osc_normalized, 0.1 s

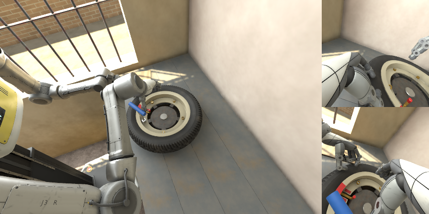R 555 38 195, 0 0 -100, 71 70 0, 104, tips 8 -13 131, 25 117 132, 7 117 133, -11 117 129. L 548 166 106, 27 -76 -59, -94 -34 0, 19, tips 16 -26 121, 18 -75 123, 7 -47 80, -11 -44 71. Base. Camera 481 -449 768, 15 58 -80, 91 -40 -12

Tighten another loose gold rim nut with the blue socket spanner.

[-0.110, 0.023, 0.001, 0.000, 0.000, 0.000, -1.00, 0.000, 0.000, 0.000, 0.000, 0.000, 0.000, 0.000, 0.000, 0.000, 0.000, 0.000, 0.000, 0.000, 0.000, 0.000, 0.000, 0.000, 0.000, 0.57, 0.000, 0.000, 0.000, 0.000, 0.000, 0.000, 0.000, 0.000, 0.000, 0.000, 0.000, 0.000, 0.000, 0.000, 0.000]
